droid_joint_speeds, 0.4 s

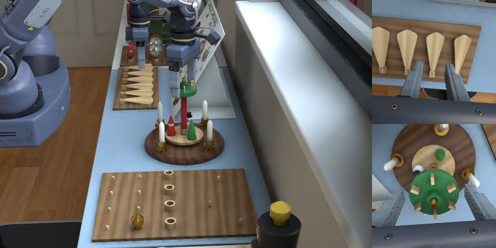R joints 5 39 22 90 -38 64 62, 508 -153 175, 0 0 -100, -47 -88 1, 84. L joints -18 28 -14 118 -22 38 23, 392 184 123, 0 0 -100, 0 -100 0, 30. Torso joints 506. Base. Camera 442 -1519 743, 5 90 -44, 100 -6 -1

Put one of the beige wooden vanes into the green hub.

[0.11, -0.36, 0.07, 0.06, 0.17, 0.24, -0.27, 0.60, -0.34, 0.28, -0.09, 0.33, -0.09, -0.50, 0.48, 0.73, 0.000, 0.000, 0.000, 0.000]
